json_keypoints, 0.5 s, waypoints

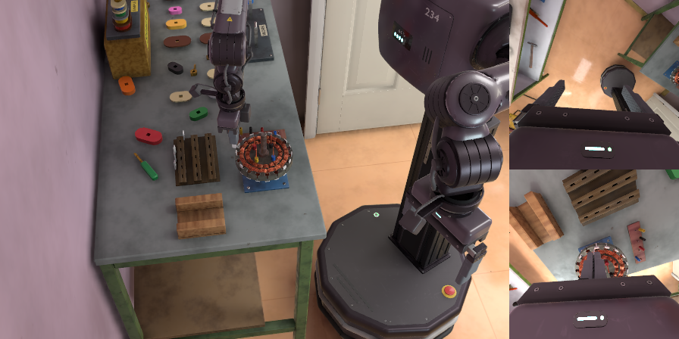R 459 -232 145, 0 0 -100, -68 -74 0, 1. L 460 408 468, 0 0 -100, 0 -100 0, 110. Base. Camera 952 705 1269, -33 -56 -76, -85 53 -3
{"right": {"points": [459.5, -232.1, 265.2, 466.3, -224.0, 145.2, 451.9, -239.7, 145.2]}, "left": {"points": [460.1, 407.8, 588.0, 459.8, 342.7, 468.1, 459.8, 472.7, 468.0]}, "base": [0.0, 0.0, 0.000]}

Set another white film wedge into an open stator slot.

{"right": {"points": [431.0, -146.5, 264.3, 433.6, -137.1, 144.3, 427.4, -156.5, 144.4]}, "left": {"points": [460.0, 408.1, 588.0, 459.7, 343.0, 468.0, 459.7, 473.0, 467.9]}, "base": [0.0, -0.1, 0.000]}
